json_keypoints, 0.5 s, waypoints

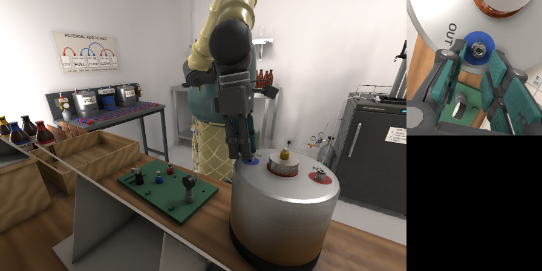R 789 -311 1023, 14 12 -98, 70 -71 1, 28. Camera 1137 -520 1219, -88 28 -38, 31 95 -1
{"arm": {"points": [772.5, -325.6, 1140.8, 771.9, -293.8, 1022.6, 805.8, -328.4, 1023.0]}}

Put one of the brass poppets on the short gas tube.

{"arm": {"points": [755.6, -327.4, 1196.1, 765.9, -296.6, 1078.0, 795.9, -334.5, 1080.7]}}
